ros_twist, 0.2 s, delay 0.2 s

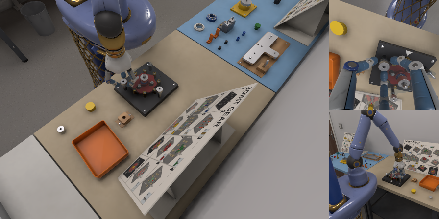R 333 -192 927, 0 -1 -100, 24 97 -1, 34, tips 0 -25 147, 22 12 146, -22 12 146. Base. Camera 736 -418 1517, -30 36 -88, 73 68 3

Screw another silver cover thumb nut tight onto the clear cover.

twist: {linear: {x: 0.000, y: 0.000, z: 0.000}, angular: {x: 0.00, y: 0.00, z: -0.13}}
gripper: {position: 0.023}
thumb: {thumb_x: 0.000, thumb_y: 0.013, thumb_z: 0.000}
index: {index_x: -0.005, index_y: -0.003, index_z: 0.000}
middle: {middle_x: 0.005, middle_y: -0.003, middle_z: 0.000}
cmd_vel: {linear: {x: 0.000, y: 0.000}, angular: {z: 0.00}}
